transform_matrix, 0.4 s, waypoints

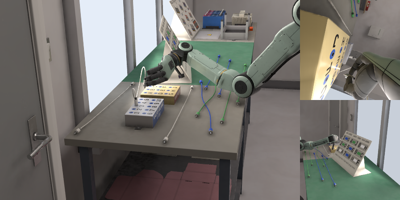R 734 -85 85, 86 36 -36, -36 93 7, 0, tips 25 43 129, 25 68 131, 8 54 75, -13 53 66. Base. Camera 274 1637 673, 23 -91 -35, -97 -23 -4
matrix: -0.357 -0.359 0.863 0.734 -0.069 0.931 0.358 -0.085 -0.932 0.068 -0.357 0.085; gripper: 0.000; thumb: 0.025 0.043 0.129; index: 0.025 0.068 0.131; middle: 0.008 0.054 0.075; ring: -0.013 0.053 0.066
base: 0.000 0.000 0.000

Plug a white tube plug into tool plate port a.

matrix: -0.348 -0.359 0.866 0.734 -0.112 0.933 0.342 -0.084 -0.931 0.022 -0.365 0.069; thumb: 0.026 0.050 0.126; index: 0.026 0.059 0.126; ring: -0.013 0.052 0.067
